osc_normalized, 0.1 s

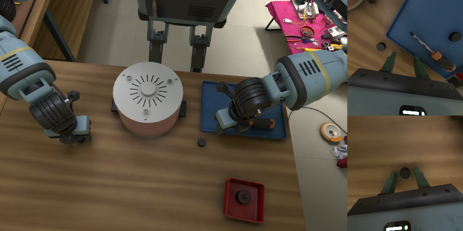R 514 -300 16, 0 1 -100, -16 99 1, 46. L 455 167 68, 0 0 -100, -40 92 0, 46. Base. Camera 718 -32 730, -40 4 -92, -7 100 7

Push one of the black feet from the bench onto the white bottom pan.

[0.000, 0.000, 0.000, 0.000, 0.000, 0.000, 0.16, 0.041, -0.069, 0.006, -0.001, -0.003, -0.240, 0.16, 0.000, 0.000, 0.000]
